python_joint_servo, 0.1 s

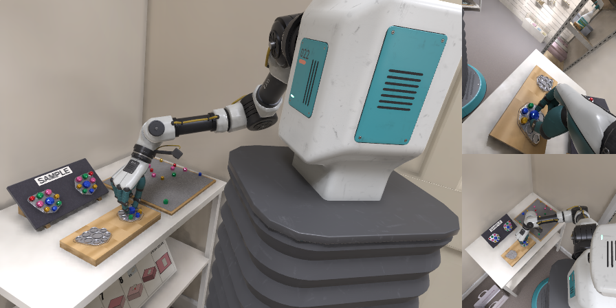R joints -17 48 100 75 -55 -54, 327 -375 46, 0 0 -100, 64 77 0, 9, tips 16 29 124, 16 61 125, 7 45 63, -10 43 56, -22 42 51. Torso joints 454. Base. Camera 316 467 591, -27 -88 -38, -96 23 15
arm.servo_j([-0.293, 0.834, 1.753, 1.317, -0.961, -0.947])
arm.gripper.move(0.009)
arm.move_thumb(0.016, 0.029, 0.124)
arm.move_index(0.016, 0.061, 0.125)
arm.move_middle(0.007, 0.045, 0.063)
arm.move_ring(-0.010, 0.043, 0.056)
arm.move_little(-0.022, 0.042, 0.051)
torso.move(0.454)
base.move(0.000, 0.000, 0.000)

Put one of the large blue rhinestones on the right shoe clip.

arm.servo_j([-0.287, 0.825, 1.747, 1.311, -0.967, -0.950])
arm.gripper.move(0.000)
arm.move_thumb(0.017, 0.041, 0.121)
arm.move_index(0.017, 0.050, 0.122)
arm.move_little(-0.021, 0.041, 0.052)
